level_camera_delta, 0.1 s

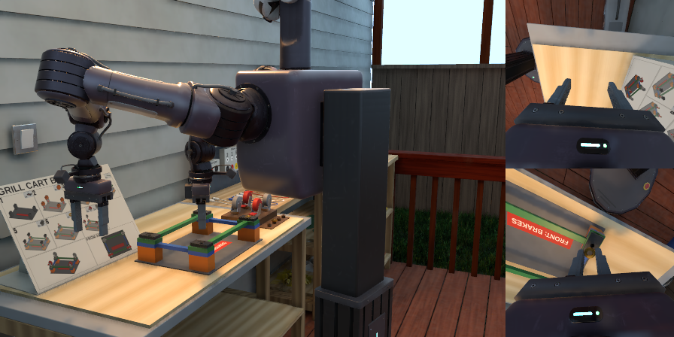R -145 418 1449, 1 100 1, 7 1 -100, 21. L -394 369 1239, 0 100 0, -90 0 45, 70. Base. Camera 564, 0 18 98, 100 0 0

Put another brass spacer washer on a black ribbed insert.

R497502493500500500496 L501500501500500500500 B500500500
